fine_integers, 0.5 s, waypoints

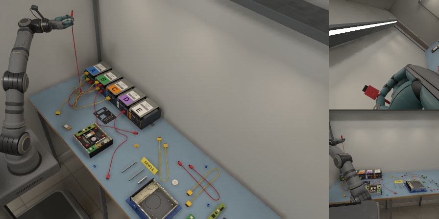R 542 237 574, 99 0 15, 0 -100 0, 0, tips 15 30 91, 16 42 92, 6 37 55. Base. Camera -23 -871 1203, 54 44 -72, 71 -70 10
54154,23722,57402,-20434,19,-23845,0,1529,3020,9110,1602,4196,9202,556,3728,5465,0,0,0

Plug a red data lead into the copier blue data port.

56754,23950,56909,-19622,-651,-22923,0,1534,3568,8862,1707,3620,8860,549,3715,5399,4,24,1
